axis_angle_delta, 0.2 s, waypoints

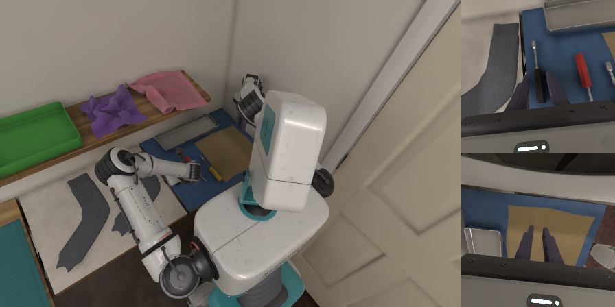R 542 -366 96, 0 1 -100, -100 -1 0, 21. L 510 30 27, 62 3 -79, 5 -100 0, 38. Base. Camera -114 309 1020, 45 -44 -77, -58 -80 12

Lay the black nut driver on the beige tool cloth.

right position: 0.1 0.0 -0.1
left position: 0.1 0.2 -0.8; rotation: -0.44 -0.59 -0.68 0.1; gripper: 0.0
base: -0.1 0.0 0.0
